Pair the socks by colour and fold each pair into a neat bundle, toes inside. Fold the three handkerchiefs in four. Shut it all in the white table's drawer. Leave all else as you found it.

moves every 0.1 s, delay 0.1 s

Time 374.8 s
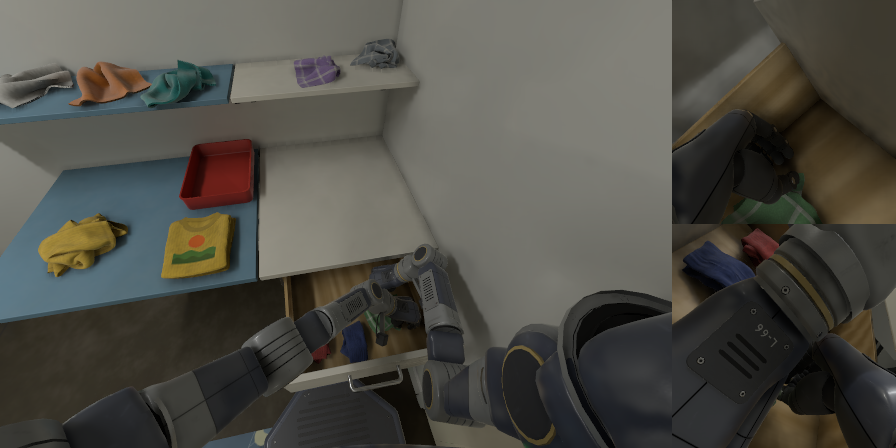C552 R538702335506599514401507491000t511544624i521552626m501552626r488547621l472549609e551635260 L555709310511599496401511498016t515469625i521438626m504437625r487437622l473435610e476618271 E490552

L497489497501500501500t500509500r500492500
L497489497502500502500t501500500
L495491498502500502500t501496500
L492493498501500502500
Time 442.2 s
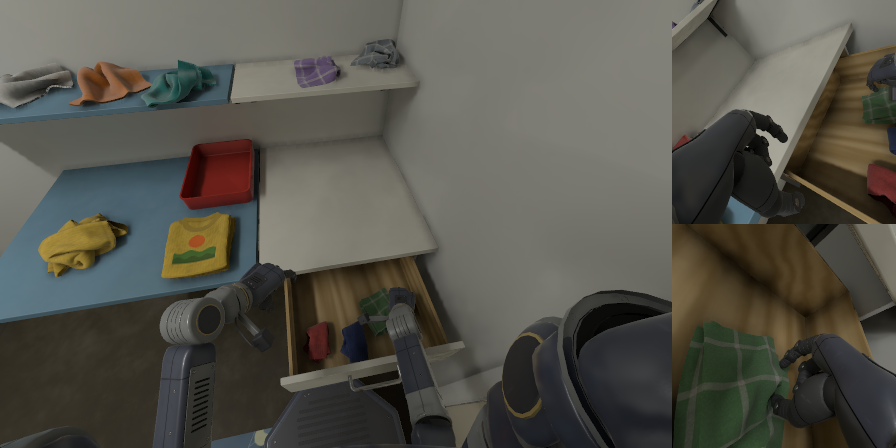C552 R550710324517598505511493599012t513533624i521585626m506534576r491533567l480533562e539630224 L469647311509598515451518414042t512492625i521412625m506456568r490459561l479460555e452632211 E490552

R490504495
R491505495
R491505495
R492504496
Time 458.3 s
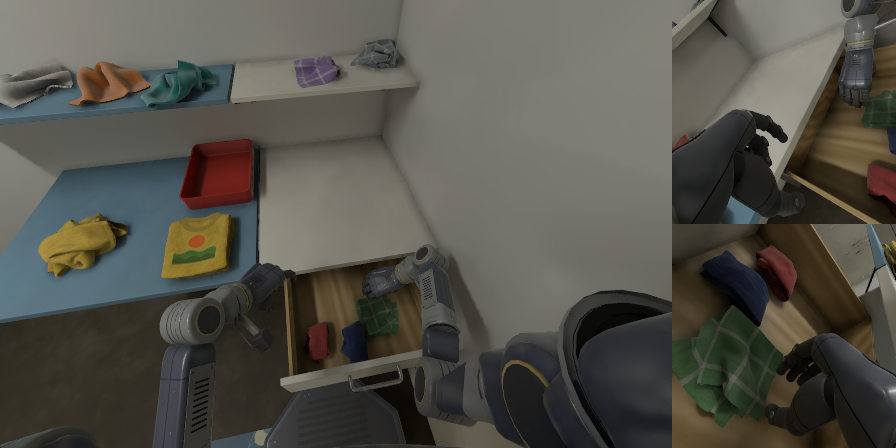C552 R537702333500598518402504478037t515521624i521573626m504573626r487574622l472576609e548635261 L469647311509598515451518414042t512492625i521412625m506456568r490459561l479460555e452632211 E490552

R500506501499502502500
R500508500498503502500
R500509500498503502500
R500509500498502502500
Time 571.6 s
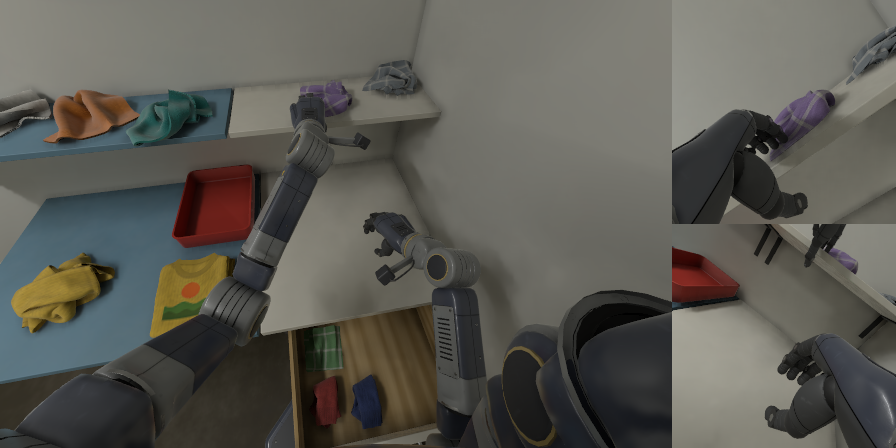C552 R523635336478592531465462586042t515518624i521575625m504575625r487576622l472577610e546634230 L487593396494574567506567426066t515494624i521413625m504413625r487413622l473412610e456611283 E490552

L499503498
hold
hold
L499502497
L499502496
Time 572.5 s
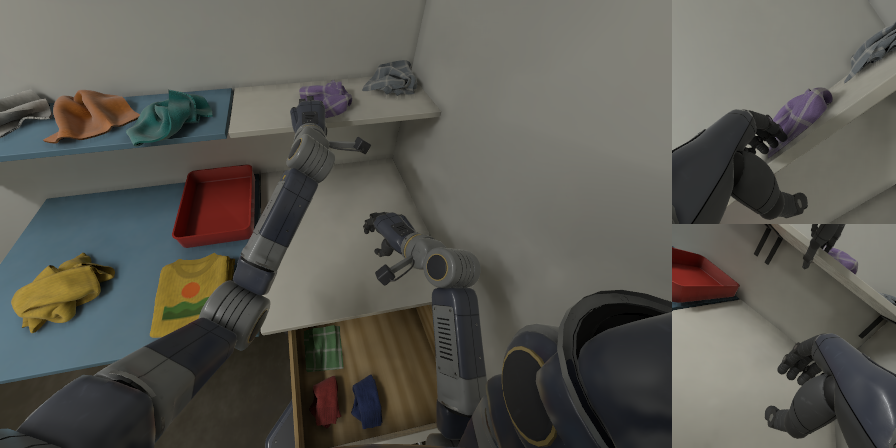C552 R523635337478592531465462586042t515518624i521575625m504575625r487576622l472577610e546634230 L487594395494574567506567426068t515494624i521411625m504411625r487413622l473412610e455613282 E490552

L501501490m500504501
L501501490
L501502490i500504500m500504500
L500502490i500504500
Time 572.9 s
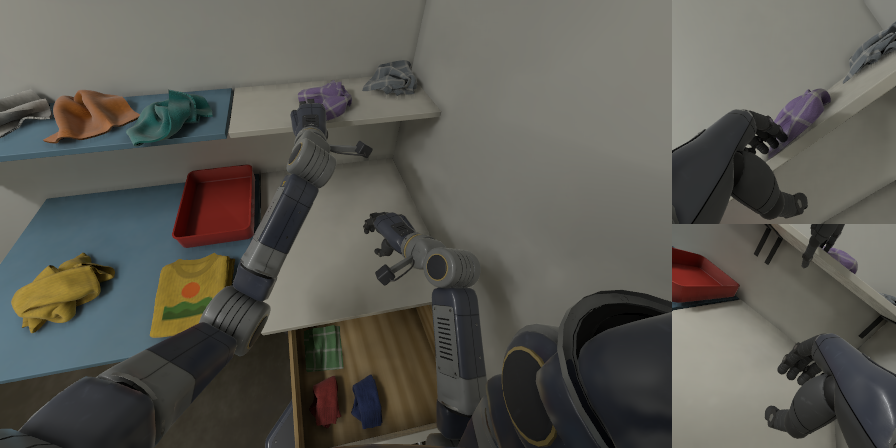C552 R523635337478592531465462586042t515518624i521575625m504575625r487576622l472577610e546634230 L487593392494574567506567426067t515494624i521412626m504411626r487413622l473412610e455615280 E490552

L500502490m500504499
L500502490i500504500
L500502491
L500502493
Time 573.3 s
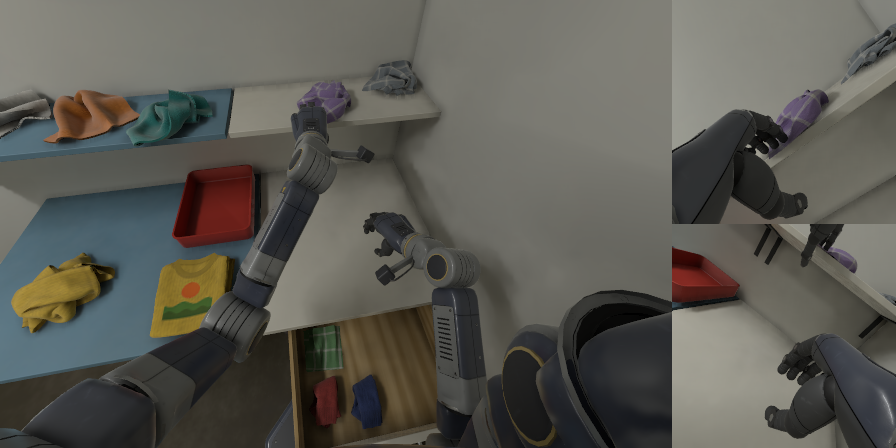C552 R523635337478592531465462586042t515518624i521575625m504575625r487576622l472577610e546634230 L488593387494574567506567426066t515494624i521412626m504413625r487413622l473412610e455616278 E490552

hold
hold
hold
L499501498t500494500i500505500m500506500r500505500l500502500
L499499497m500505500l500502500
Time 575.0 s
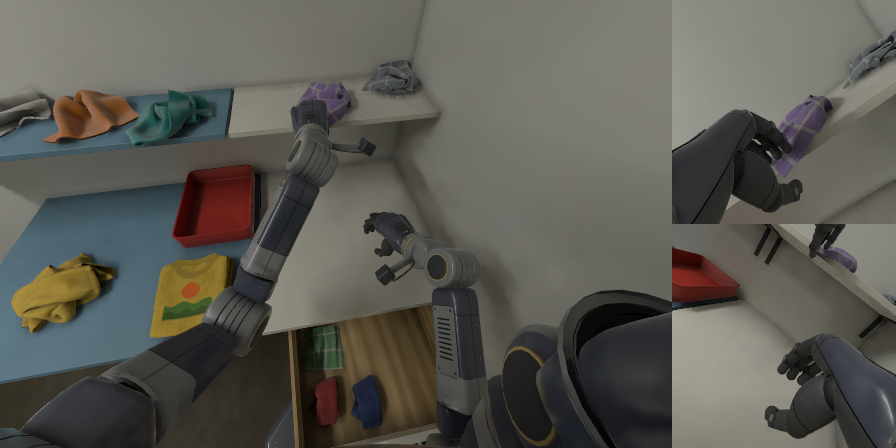C552 R523635336478592531465462586042t515518624i521575625m504575625r487576622l472577610e546634230 L488590388494574566506567426033t515478624i521431626m504430625r488432622l472410609e456614280 E490552

L499497501t500497500i500506500m500505500r500505500
L499496500t500497500i500506500m500505500r500505500
L499496500t500497500i500506500m500505500r500505500
L499497501t500496500i500506500m500505500r500505500
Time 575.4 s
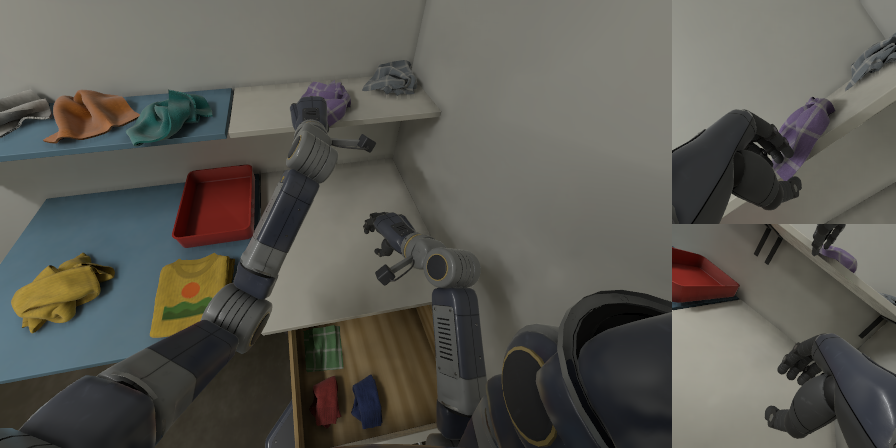C552 R523635336478592531465463586042t515518624i521575625m504575625r487576622l472577610e546634230 L488588389494574566506567426023t515475624i521438626m504437625r488438622l472410609e456613281 E490552

L499498501i500506500m500505500r500505500
L499497500t500496500i500506500m500505500r500505500
L498497500t499496500i500507500m500506500r500505500
L498497501t499496500i500507499m500506500r500505500
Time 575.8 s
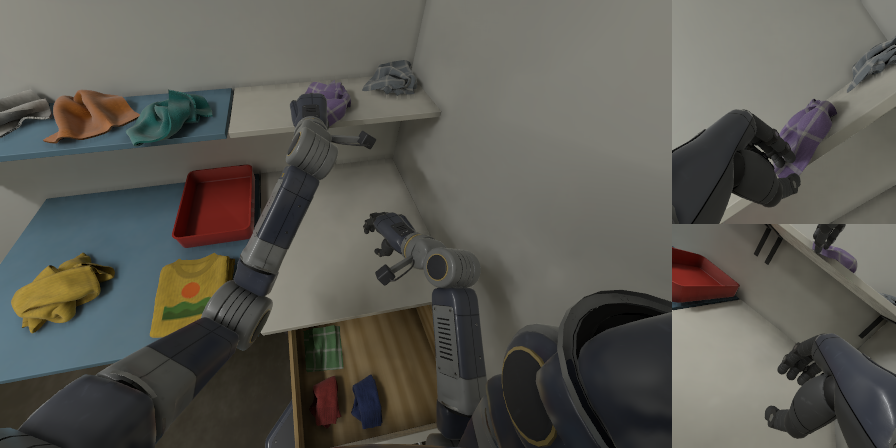C552 R523635336478592531465463586042t515518624i521575625m504575625r487576622l472577610e546634230 L488587390494574567506567426012t516471624i521445626m504443626r488444622l472410609e456612282 E490552

Lt500496500i500507498m500506500r500505500
Lt500496500i500505498m500506499r500506500
Lt500496500m500506499r500505500
Lt500496500i500501500
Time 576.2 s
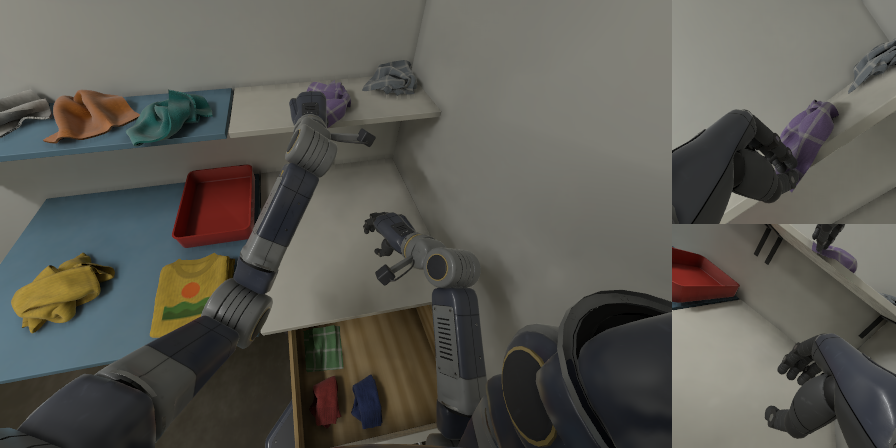C552 R523635336478592531465463586042t515518624i521575625m504575625r487576622l472577610e546634230 L488587391494574566506567426000t515466624i521453624m504450625r488451622l472410609e456612282 E490552

Lt500496500
Lt500495500m500501500
Lt500495500
Lt500494500
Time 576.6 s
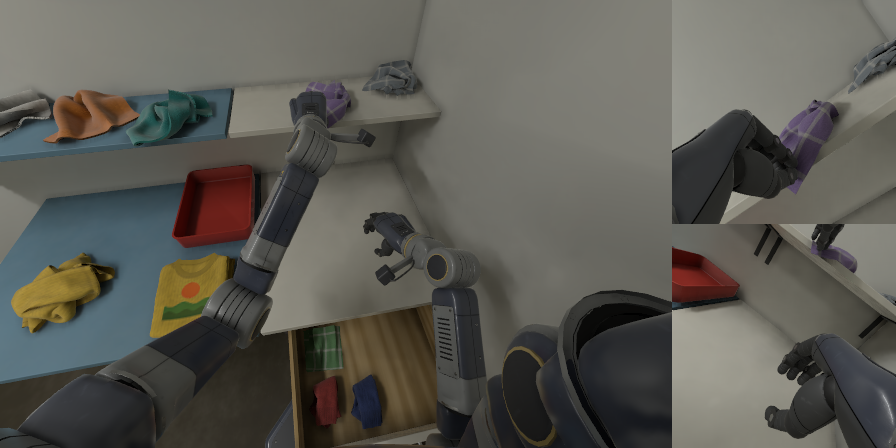C552 R523635336478592531465462586042t515518624i521575625m504575625r487576622l472577610e546634230 L488587391494574567506567426000t515463625i521452625m504453625r488453622l472410609e456612282 E490552

Lt500493499
Lt500492499
Lt500492499
Lm500501500
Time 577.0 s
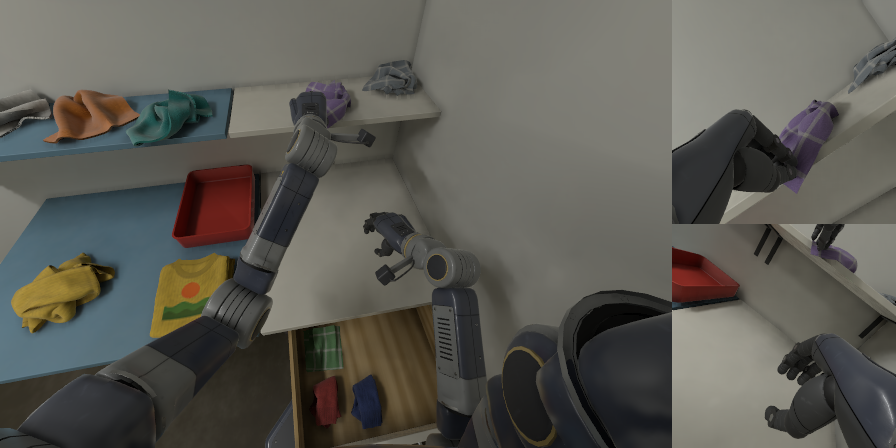C552 R523635336478592531465462586042t515518624i521575625m504575625r487576622l472577610e546634230 L488587391494574566506567426000t515460626i522451625m504453625r488453622l472410609e456612282 E490552

L499499498t502483493i498510496m501505498
Lt504466484i497519491m501509495l500501500
L499499498t506455474i496525486m502513492l500502501
Lt507457476i497525487m502512493
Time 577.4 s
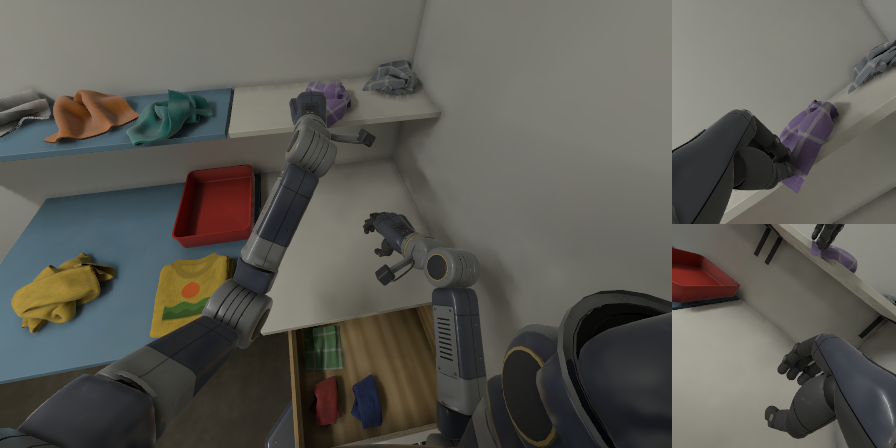C552 R523635336478592531465462586042t515518624i521575625m504575625r487576622l472577610e546634230 L488587390494574566506567426000t514456625i521450625m503453625r488453622l472411609e456612282 E490552

Lt507461477l500502501
hold
Ll501500500
Lt502507501i499498500m501497500r500496500l501497499
Lt501507501i500498501
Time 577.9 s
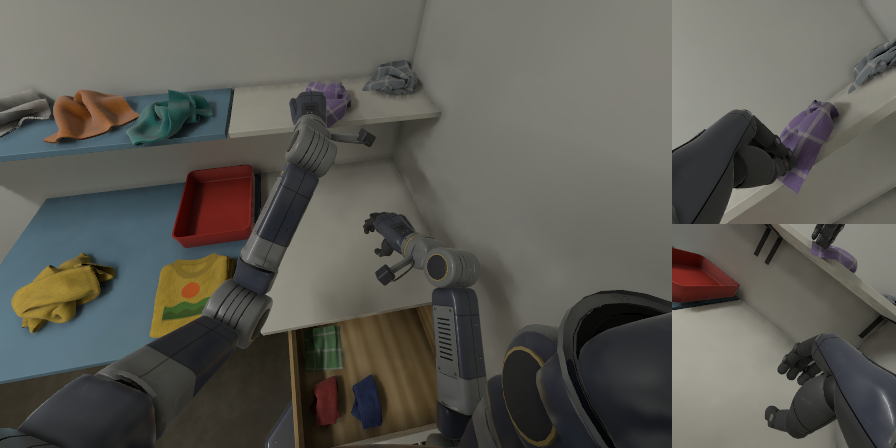C552 R523635336478592531465462586042t515518624i521575625m504575625r487576622l472577610e546634230 L488586390494574567506567426000t513450623i522451625m503453626r488453622l472412610e456612282 E490552

Lt501507500m501497500
Lt500502499i500502499l500499500
hold
Lt500499499i500502499
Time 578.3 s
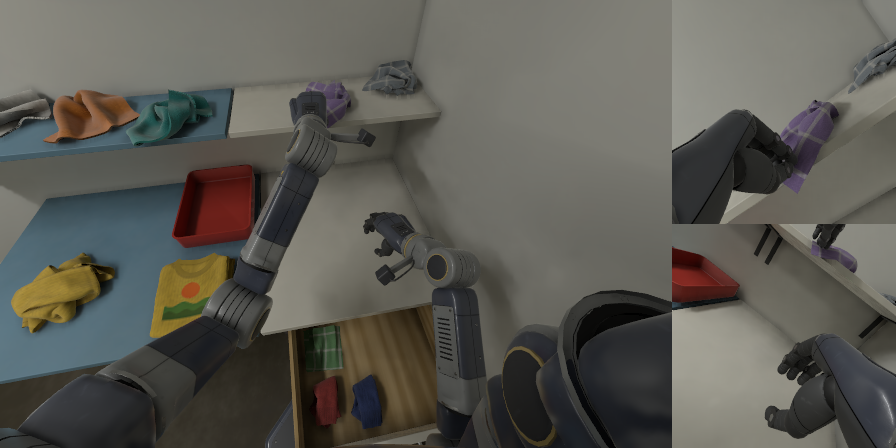C552 R523635336478592531465462586042t515518624i521575625m504575625r487576622l472577610e546634230 L488587390494574567506567426000t514454622i522448626m504451625r488449622l472410609e456612282 E490552

L499498498i500502500m499498501
L499495497t501500500
L499493496501500500500
L499493494
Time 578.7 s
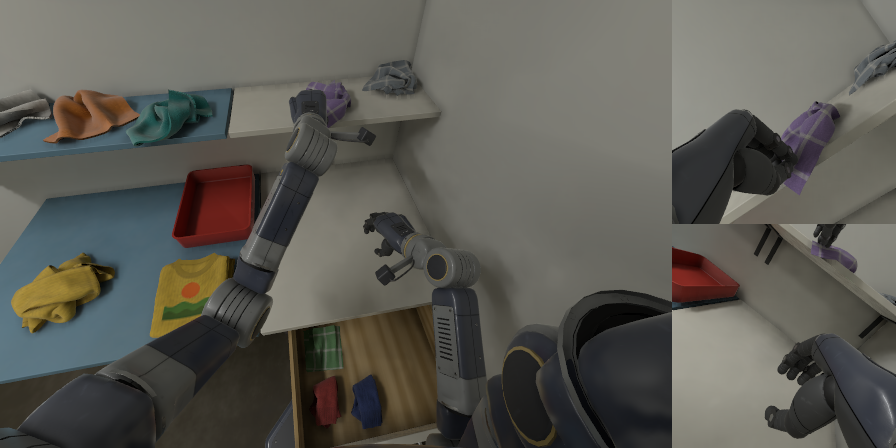C552 R523635336478592531465463586042t515518624i521575625m504575625r487576622l472577610e546634230 L488585390494574567506567426000t514454622i523448626m503451625r488449622l472410609e457612282 E490552

L500493493502499500500
L501494492504500500500i500501500
L500496492504500500500t500500499
L499497493504500500500
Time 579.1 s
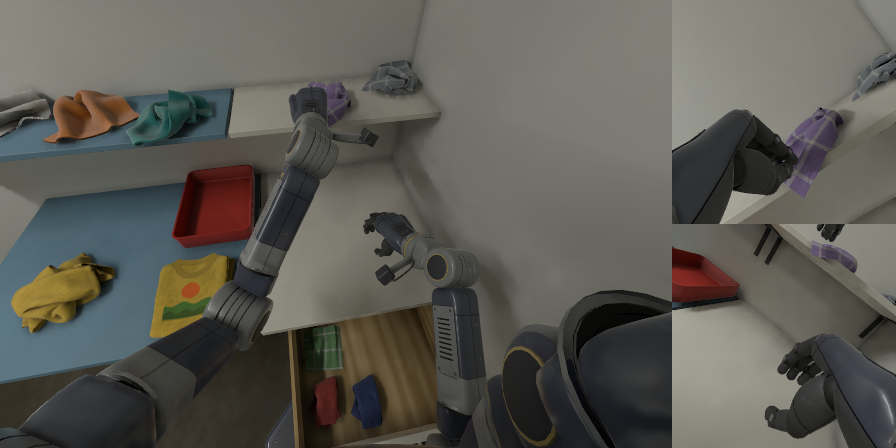C552 R523635336478592531465463586042t515518624i521575625m504575625r487576622l472577610e546634230 L488583388494572569506569428000t514454622i523448626m503450625r488449622l472410609e457612282 E490552

L500498495t500500499
hold
L499499498
hold
Lt501499500
L499500496501499500500t501502501i501497501m499498500r499497500
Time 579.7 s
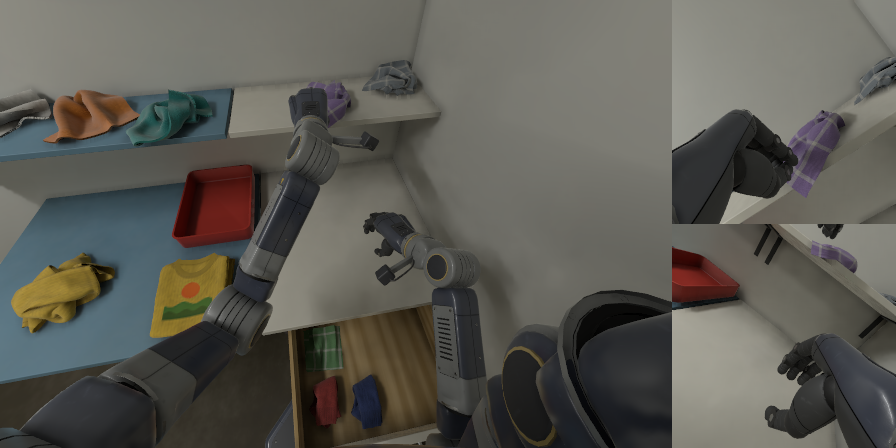C552 R523635336478592531465463586042t515518624i521575625m504575625r487576622l472577610e546634230 L489582386494570572506572431000t513456622i523450626m503449626r488449622l472410609e456614280 E490552

L501500493503498500500t500515502i502485503m499487502r499489501l500502500
L503501490505497501500t501528502i501473502m499475502r499479501l501509501
L503502487507496501500t500530501i501472501m501474500r500474500l500505500
L503502487508496501500t501520500i500481498r499481500l500503499
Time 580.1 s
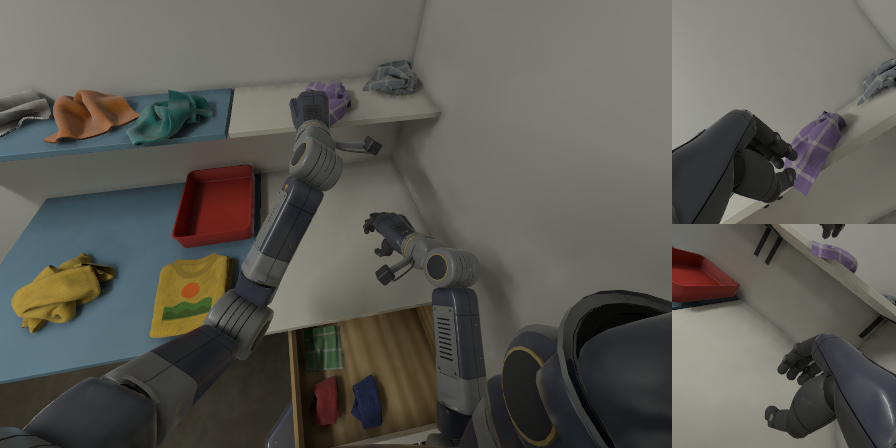C552 R523635336478592531465463586042t515518624i521575625m504575625r487576622l472577610e546634230 L489582384491567574508575434017t514469624i524437629m502437628r487439623l472414610e457616278 E490552

L502502489509495501500i498491498m502492498r501491499l500500499
L502503493509495502500t501502500i497498498r501496499
L502506496509495502500
L500508498509494502500
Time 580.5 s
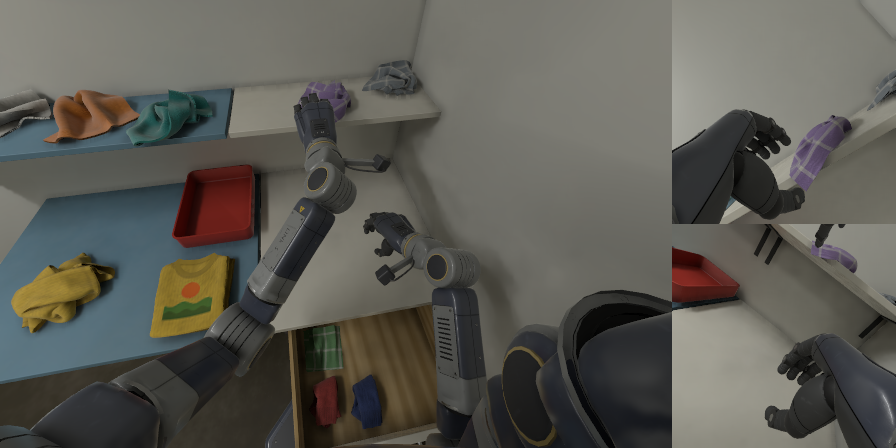C552 R523635337478592531465463586042t515518624i521575625m504575625r487576622l472577610e546634230 L491583381485556581510583445054t514488624i523419627m503420626r487421622l472418609e457620274 E490552

L500510498509494502500
L500511498508495502500t500499501i499501500
L500512498508495502500
L500510500507495502500
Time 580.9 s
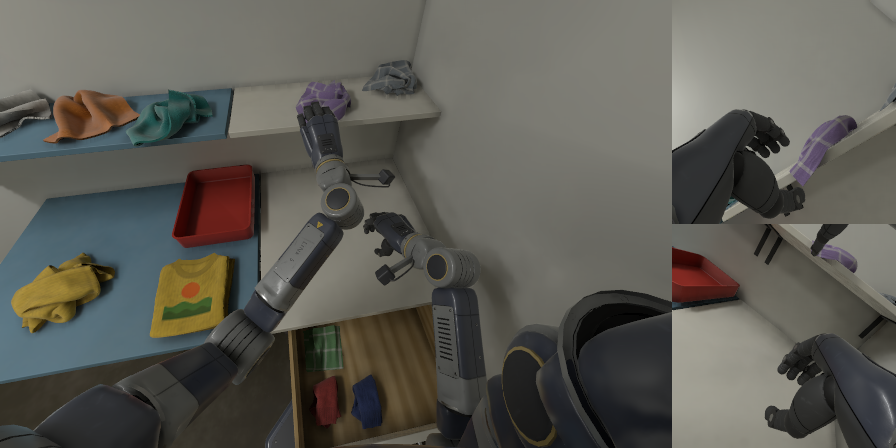C552 R523635337478592531465463586042t515518624i521575625m504575625r487576622l472577610e546634230 L491586380477546586512589456054t515488624i522419626m504420626r488419621l473418609e457621271 E490552

L498508503504497501500
L496507507502499500500
L494506512
L494503514
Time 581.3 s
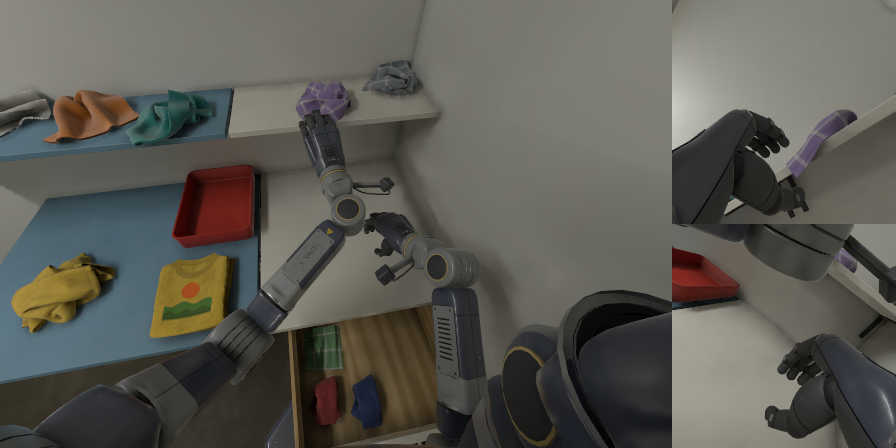C552 R523635337478592531465462586042t515518624i521575625m504575625r487576622l472577610e546634230 L490590382471538588512593464052t515487625i521420626m504420626r488419621l473418609e456621272 E490552

L494500514
L495496513
L496493510
L497490506
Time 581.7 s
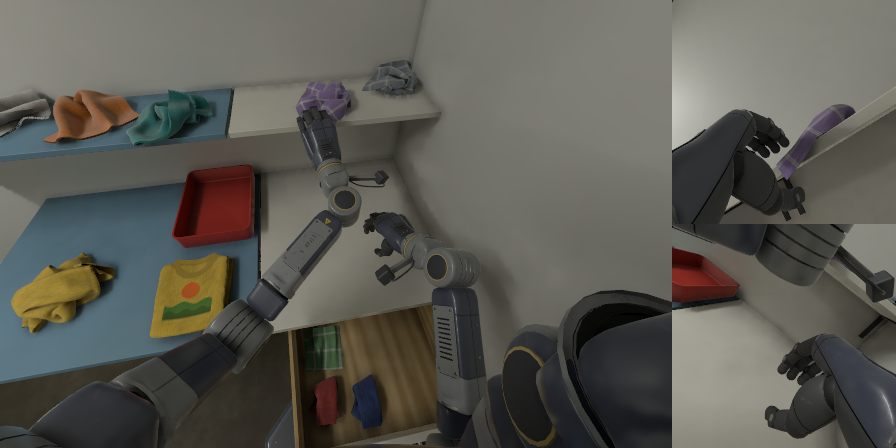C552 R523635337478592531465462586042t515518624i521575625m504575625r487576622l472577610e546634230 L488591389471537588512593465052t515487625i521420626m504420626r488419621l473418609e456618275 E490552

L498489502
L499487500
L500486498
L500487498
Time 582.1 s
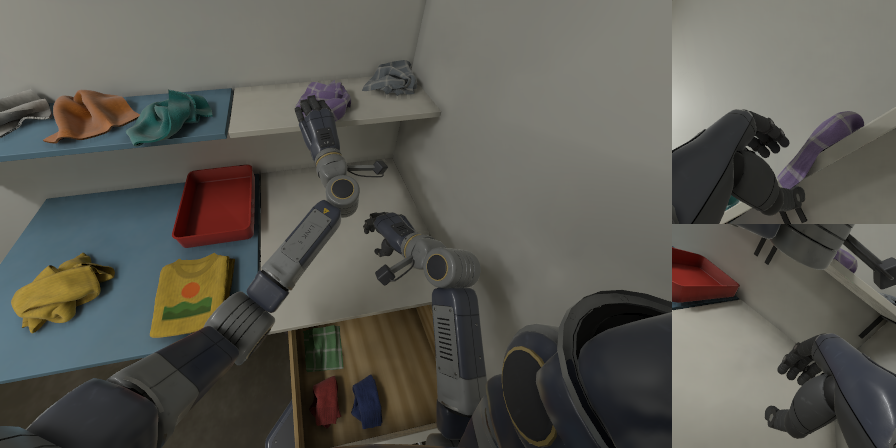C552 R523635336478592531465462586042t515518624i521575625m504575625r487576622l472577610e546634230 L488586392471538588512593464052t515487625i521420626m504420626r488419621l473418609e457616278 E490552

L499489498
L499492498
hold
hold
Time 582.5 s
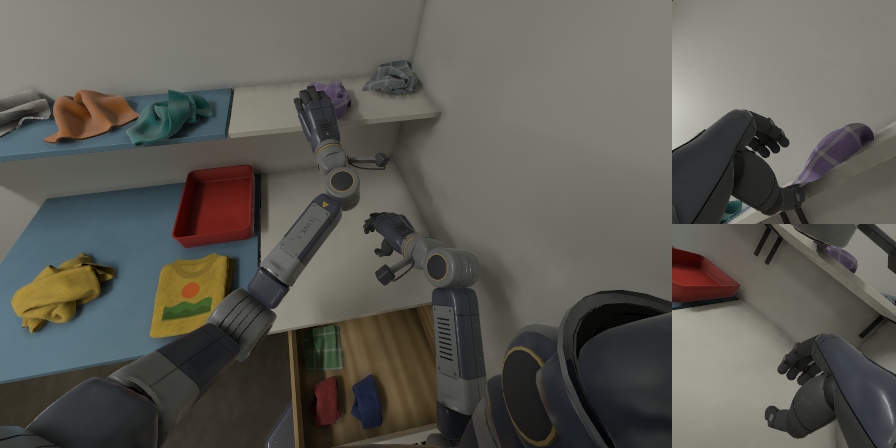C552 R523635336478592531465463586042t515518624i521575625m504575625r487576622l472577610e546634230 L488582392471538588512593464052t515487625i521420626m504420626r488419621l473418609e458615279 E490552

hold
Lt500495500i500506500m500506500r500505500l500504500
L498501498
L499502498t500495500i500506500r500505500l500504500
L499502497t500495500i500507500m500506500r500505500l500504500
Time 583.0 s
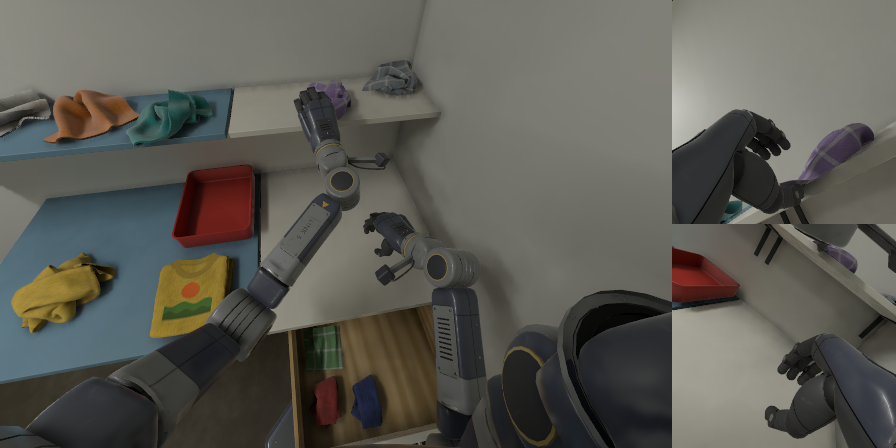C552 R523635337478592531465462586042t515518624i521575625m504575625r487576622l472577610e546634230 L488582391471538588512593464043t515483625i521425626m504425626r488424621l472421609e458615279 E490552

L499502497t500495500i500507500m500506500r500505500l500504500
L499502497t500495500i500507500m500506500r500505500l500504500
Lt500495500i500507500m500506500r500505500l500505500
L500501498t500494500i500507500m500506500r500505500l500505500
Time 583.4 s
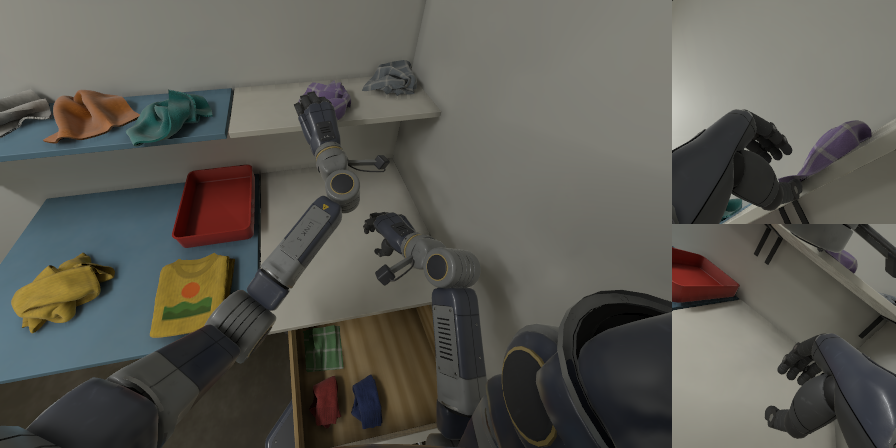C552 R523635337478592531465462586042t515518624i521575625m504575625r487576622l472577610e546634230 L488583391471538588512593464031t515478625i521433626m504431626r488429621l472426609e457616278 E490552

L500502497t500494500i500507500m500506500r500505500l500505500
L499502497t500494499i500507499m500506499r500505500l500505500
L499502497t500494499i500507499m500506499r500505500l500505500
L499502497t500495500i500507500m500505500r500505500l500505500
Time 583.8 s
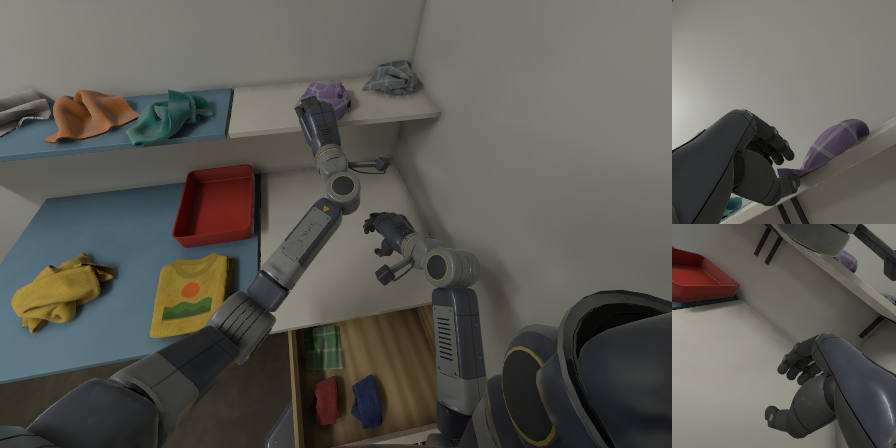C552 R523635336478592531465462586042t515518624i521575625m504575625r487576622l472577610e546634230 L488584391471537588512593465015t515471624i521442626m504439625r488436621l472432609e457616278 E490552

L499502497m500504500r500505500l500506500
L499502497t500496500i500506499m500504500r500505500l500506500
L499503498t500495500i500507499m500505500r500505500l500506500
L500503498t500495500m500505500r500505500l500506500
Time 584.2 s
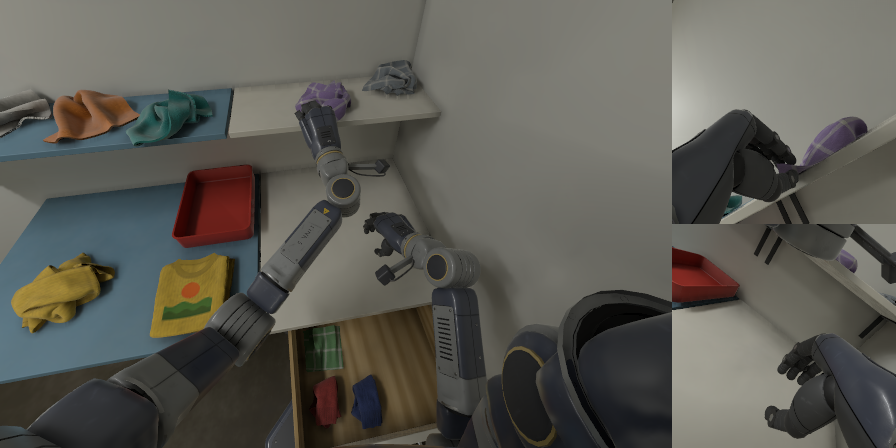C552 R523635336478592531465463586042t515518624i521575625m504575625r487576622l472577610e546634230 L488585390471537588512593465004t515466625i521449625m504444625r488442622l472439609e457617277 E490552

L500502497t500495500m500505500r500505500l501506500
L499502497t500494500m500505500r500505500l501506500
L499501497t500493499m500505500r500505500l500506500
Lt500492499i500503499r500505500l500505500
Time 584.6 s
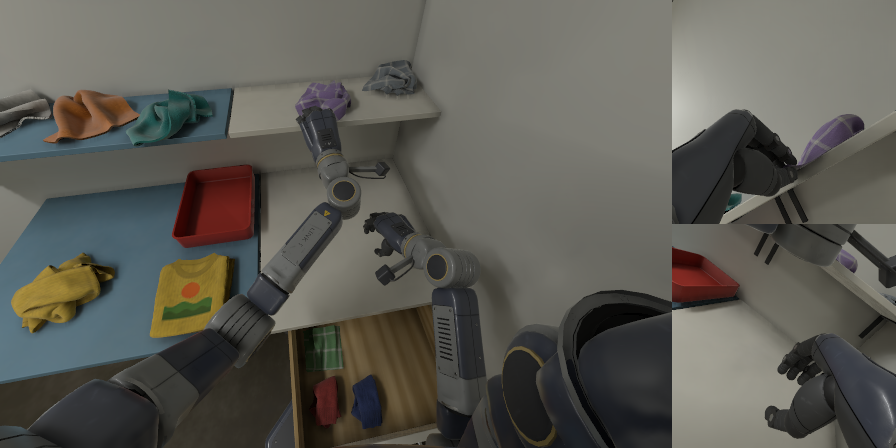C552 R523635336478592531465462586042t515518624i521575625m504575625r487576622l472577610e546634230 L488587390471538588512593464000t515462625i521450625m504450625r488448622l472447610e457617277 E490552

L499500498i500502499m500501499r500504500
Lt502481493i499509496m501505497r500503500
Lt504467484i498518492m501509495
Lt506457474i497524488m502513493
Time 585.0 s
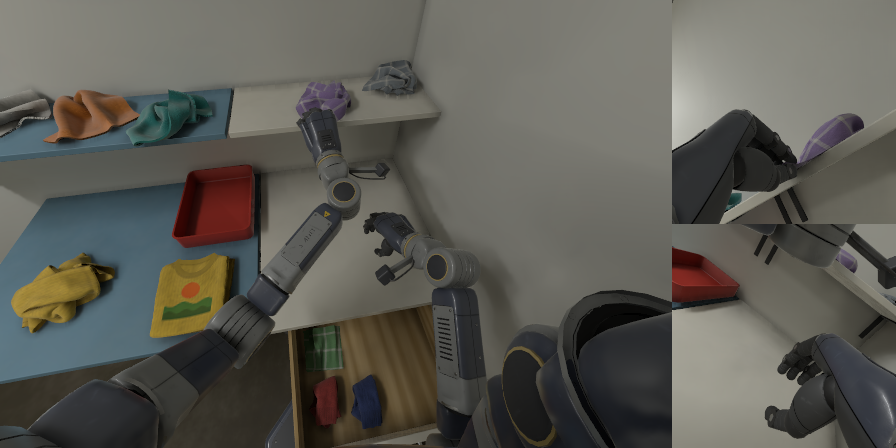C552 R523635337478592531465463586042t515518624i521575625m504575625r487576622l472577610e546634230 L488587389471538588512593464000t515459625i521449626m504451625r488453622l472451610e457617276 E490552

Lt506459475
hold
Li497526487
hold
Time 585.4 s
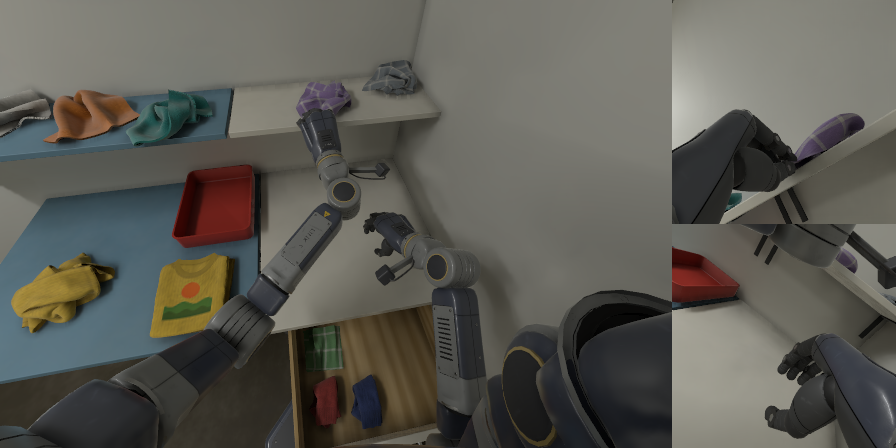C552 R523635337478592531465462586042t515518624i521575625m504575625r487576622l472577610e546634230 L488587389471538588512593465000t515455624i522448626m503453625r488453622l472451610e457617276 E490552

Lt505463477
hold
Lt505465478
Li497529486
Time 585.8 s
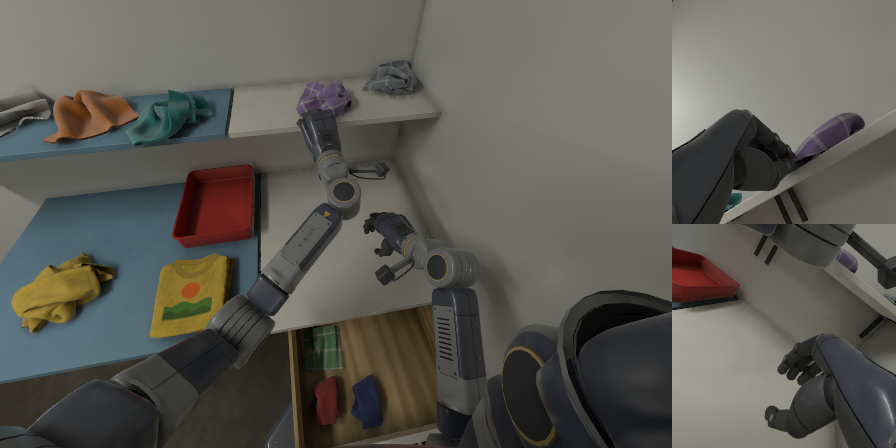C552 R523635337478592531465463586042t515518624i521575625m504575625r487576622l472577610e546634230 L488587390471538588512593464000t516452622i521445627m503454625r488453622l472451610e457617276 E490552

hold
hold
hold
hold
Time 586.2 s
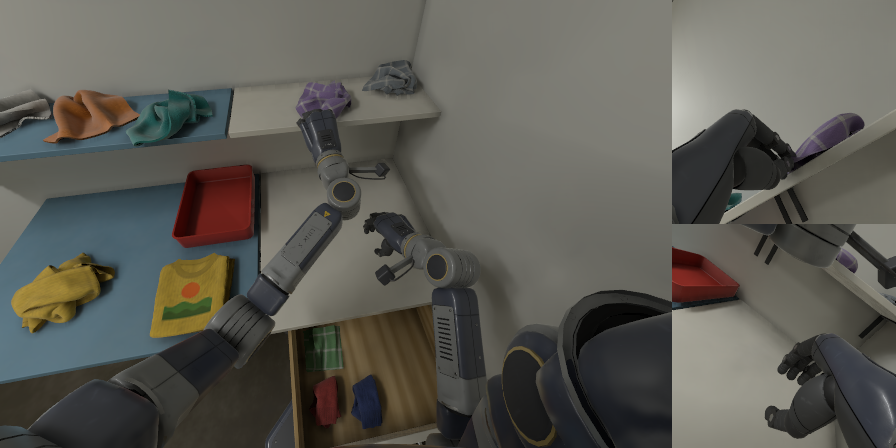C552 R523635337478592531465463586042t515518624i521575625m504575625r487576622l472577610e546634230 L488587389471538588512593464000t516449621i522443627m504460622r488453622l472451610e457617276 E490552

Lt505470480m501504498
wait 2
L499493497498501500500
L499487495497501499500
L499482492495502498500
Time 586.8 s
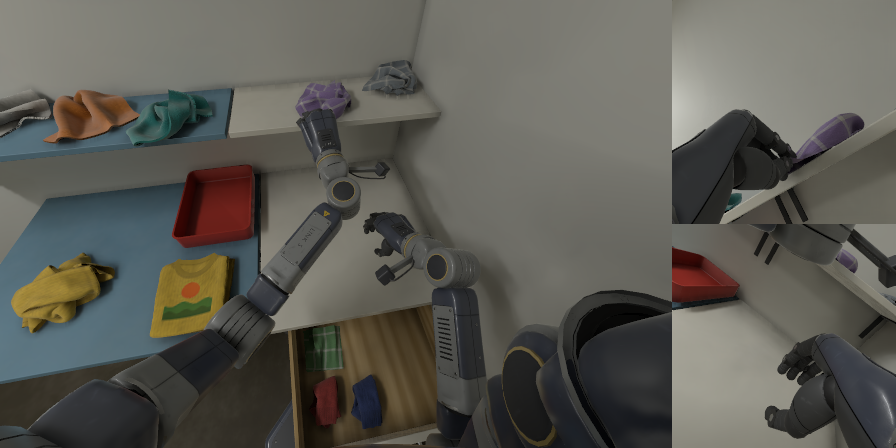C552 R523635337478592531465463586042t515518624i521575625m504575625r487576622l472577610e546634230 L488586389471539588512592463000t516449621i522443627m504460622r488453622l472451610e457617276 E490552

L498478490493502498500
L497476488493502498500
L496476486492503497500
L496476483491504496500
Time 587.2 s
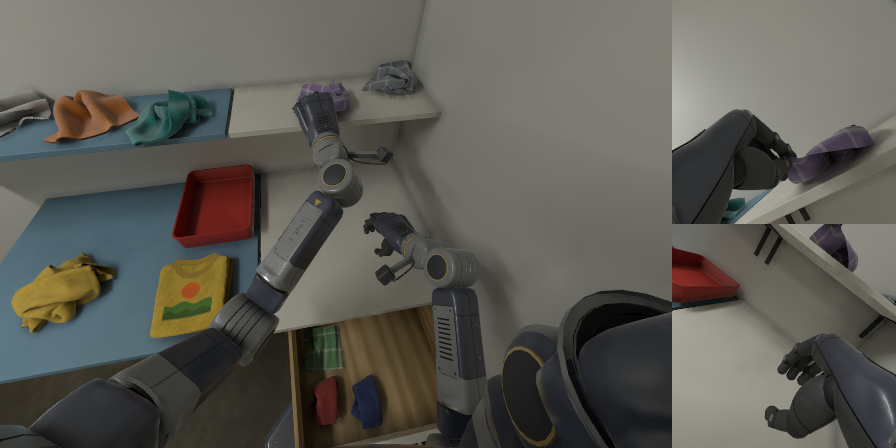C552 R523635337478592531465462586042t515518624i521575625m504575625r487576622l472577610e546634230 L488577386475547585513588455000t516449621i522443627m504460622r488453622l472451610e459616277 E490552

L495475481491504496500
L494478481491503497500
L493481480491503497500
L494487479490504496500
